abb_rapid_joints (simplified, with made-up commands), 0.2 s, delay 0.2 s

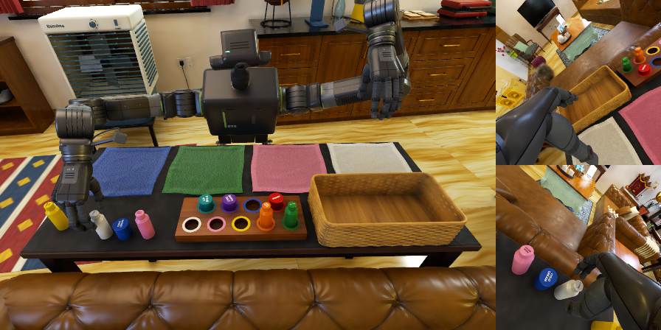R joints 134 61 -87 91 -100 77 -150, 661 -358 81, 0 -1 -100, 100 -1 0, 49, tips 15 15 125, 24 79 125, 6 79 125, -10 40 66, -21 39 59. L joints 160 67 -74 104 99 -111 39, 457 341 259, 0 0 -100, -100 1 0, 96, tips 15 12 123, 21 -106 124, 4 -106 125, -13 -107 122, -28 -104 102. Torso joints 36. Base. Camera 1077 21 572, -77 0 -64, 1 100 -2
T_ROB_R: MoveAbsJ [134.5,61.4,-86.7,90.6,-99.8,77.2,-149.6], v10, fine, tool0;
T_ROB_R: g_MoveTo 49.1;
T_ROB_R: Set_thumb [14.9,14.7,124.5];
T_ROB_R: Set_index [24.2,79.1,125.5];
T_ROB_R: Set_middle [6.3,78.6,125.5];
T_ROB_R: Set_ring [-9.7,40.4,66.2];
T_ROB_R: Set_little [-21.3,38.6,59.1];
T_ROB_L: MoveAbsJ [160.5,67.0,-73.6,103.7,99.1,-111.5,38.6], v10, fine, tool0;
T_ROB_L: g_MoveTo 96.0;
T_ROB_L: Set_thumb [15.0,12.0,123.1];
T_ROB_L: Set_index [21.1,-105.7,124.2];
T_ROB_L: Set_middle [4.0,-106.2,125.3];
T_ROB_L: Set_ring [-12.5,-106.9,121.5];
T_ROB_L: Set_little [-28.1,-104.4,102.2];
Set_torso [35.9];
Set_base [0.0,0.0,0.0];

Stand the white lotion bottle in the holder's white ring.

T_ROB_R: MoveAbsJ [132.3,62.4,-87.1,92.3,-101.0,75.1,-148.4], v50, fine, tool0;
T_ROB_R: g_MoveTo 49.0;
T_ROB_R: Set_thumb [14.7,14.2,124.5];
T_ROB_R: Set_index [24.2,79.7,125.5];
T_ROB_R: Set_middle [6.4,78.9,125.5];
T_ROB_R: Set_ring [-9.8,40.3,65.6];
T_ROB_R: Set_little [-21.1,38.5,58.9];
T_ROB_L: MoveAbsJ [160.3,67.1,-73.7,103.8,99.0,-111.4,38.6], v10, fine, tool0;
Set_base [-0.1,0.0,0.0];
